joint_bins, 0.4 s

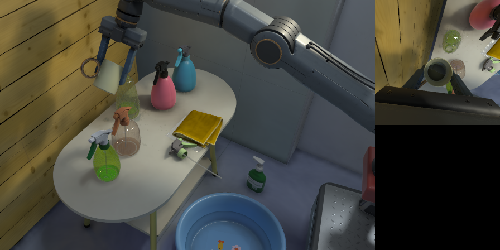R joints 11 64 28 22 81 -104, 1023 -64 591, 20 34 -92, -98 3 -20, 72. Torso joints 188. Camera 494 827 1337, 21 -70 -68, -94 -33 5

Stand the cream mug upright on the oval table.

116 127 135 112 114 107 125 128
